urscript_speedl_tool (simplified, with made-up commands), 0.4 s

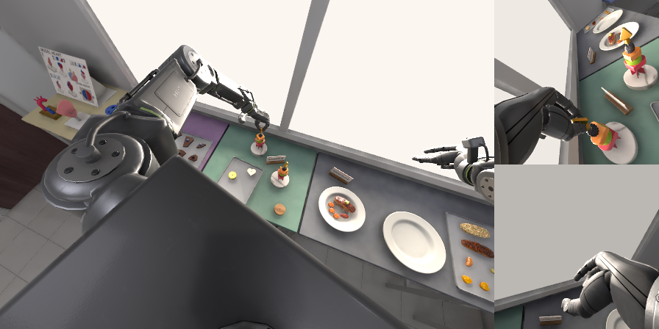R 486 398 245, -26 82 51, 88 0 47, 21, tips 13 16 104, 13 63 105, 5 37 63, -9 34 55, -18 32 50. L 67 638 537, 0 100 0, -100 0 -1, 0, tips 13 -33 105, 17 -47 105, 5 -46 104, -8 -36 47, -18 -35 43. Base. Head 37 62. Camera 819, 0 88 47, 100 0 0

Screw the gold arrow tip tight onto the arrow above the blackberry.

right: speedl(in_tool([0.000, 0.001, 0.001, 0.00, 0.00, 0.00]), a=5)
right: rq_move(189)
right: set_thumb([0.000, 0.000, 0.000])
right: set_index([0.000, 0.000, 0.000])
right: set_middle([0.000, 0.000, 0.000])
right: set_ring([0.000, 0.000, 0.000])
right: set_little([0.000, 0.000, 0.000])
left: speedl(in_tool([0.001, 0.000, 0.001, 0.00, 0.00, 0.41]), a=5)
left: rq_move(255)
left: set_thumb([0.000, 0.000, 0.000])
left: set_index([0.000, 0.000, 0.000])
left: set_middle([0.000, 0.000, 0.000])
left: set_ring([0.000, 0.000, 0.000])
left: set_little([0.000, 0.000, 0.000])
set_base([0.000, 0.000, 0.000])
set_head([0.00, 0.00])
